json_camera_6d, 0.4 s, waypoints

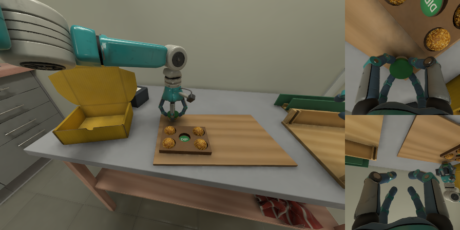R 398 -22 257, -24 10 97, -81 -57 -14, 38, tips 0 -26 123, 25 0 123, 0 26 123, -26 0 123. L 2 -4 482, 0 82 58, -5 58 -81, 42, tips 0 24 122, 28 0 122, 0 -31 122, -27 0 122. Base. Head 17 35. Camera 320, 0 -81 -58
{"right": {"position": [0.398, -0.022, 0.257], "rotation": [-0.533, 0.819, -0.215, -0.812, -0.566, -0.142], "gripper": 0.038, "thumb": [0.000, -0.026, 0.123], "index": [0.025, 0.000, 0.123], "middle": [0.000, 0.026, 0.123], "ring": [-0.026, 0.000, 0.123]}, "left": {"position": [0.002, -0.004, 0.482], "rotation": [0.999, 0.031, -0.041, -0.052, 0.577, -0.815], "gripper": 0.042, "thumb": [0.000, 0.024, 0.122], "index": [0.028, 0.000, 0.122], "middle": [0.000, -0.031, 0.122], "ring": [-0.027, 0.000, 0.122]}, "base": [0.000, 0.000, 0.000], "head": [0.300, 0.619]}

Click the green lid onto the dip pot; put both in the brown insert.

{"right": {"position": [0.398, -0.022, 0.257], "rotation": [-0.533, 0.819, -0.215, -0.812, -0.566, -0.142], "gripper": 0.038, "thumb": [0.000, -0.026, 0.123], "index": [0.025, 0.000, 0.122], "middle": [0.000, 0.025, 0.124], "ring": [-0.026, 0.000, 0.123]}, "left": {"position": [0.012, -0.021, 0.436], "rotation": [0.999, 0.033, -0.039, -0.051, 0.574, -0.817], "gripper": 0.028, "thumb": [0.000, 0.015, 0.118], "index": [0.012, 0.000, 0.116], "middle": [0.000, -0.016, 0.118], "ring": [-0.011, 0.000, 0.116]}, "base": [0.000, 0.000, 0.000], "head": [0.299, 0.619]}
